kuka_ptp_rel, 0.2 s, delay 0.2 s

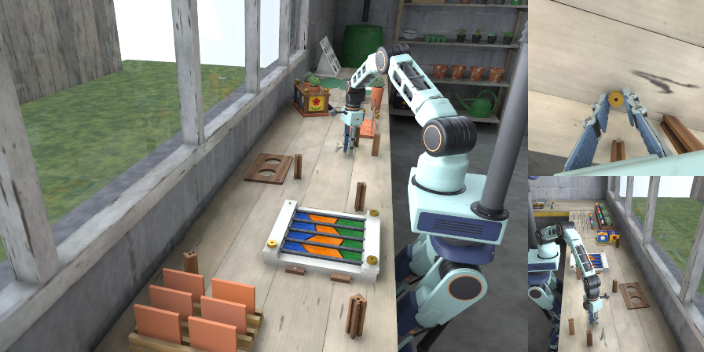R joints 58 59 -8 65 9 57 -98, 325 -565 31, 1 0 -100, 51 -86 0, 27. Torso joints 385. Base. Camera 243 1169 708, 24 -87 -43, -96 -27 1

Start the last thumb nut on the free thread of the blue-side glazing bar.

PTP_REL {A1 -1.97, A2 -7.14, A3 1.29, A4 7.49, A5 -1.93, A6 -0.31, A7 -3.57}
GRIP(17.5)
